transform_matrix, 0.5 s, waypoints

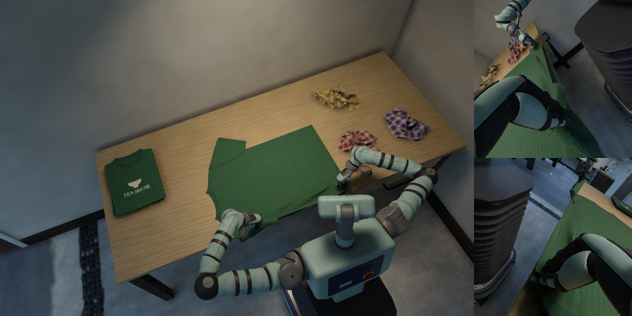R 381 -219 839, -30 0 -96, 6 100 -2, 0, tips 12 29 105, 18 41 105, 7 43 106. L 339 257 909, -7 0 -100, -17 98 1, 0, tips 12 -30 106, 18 -43 106, 2 -43 106. Base. Camera -151 393 2394, 50 -11 -86, -36 -93 -9
right matrix: -0.953 0.063 -0.296 0.381 0.067 0.998 -0.002 -0.219 0.295 -0.022 -0.955 0.839; gripper: 0.000; thumb: 0.012 0.029 0.105; index: 0.018 0.041 0.105; middle: 0.007 0.043 0.106
left matrix: -0.983 -0.173 -0.069 0.339 -0.173 0.985 0.002 0.257 0.068 0.014 -0.998 0.909; gripper: 0.000; thumb: 0.012 -0.030 0.106; index: 0.018 -0.043 0.106; middle: 0.002 -0.043 0.106
base: 0.000 0.000 0.000

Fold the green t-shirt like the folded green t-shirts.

right matrix: -0.938 0.062 -0.342 0.373 0.065 0.998 0.001 -0.220 0.341 -0.021 -0.940 0.835; thumb: 0.017 0.062 0.088; index: 0.016 0.021 0.094; middle: 0.004 0.031 0.099
left matrix: -0.981 -0.176 -0.085 0.362 -0.177 0.984 0.000 0.256 0.084 0.015 -0.996 0.914; thumb: 0.017 -0.066 0.087; index: 0.015 -0.021 0.094; middle: 0.005 -0.031 0.099
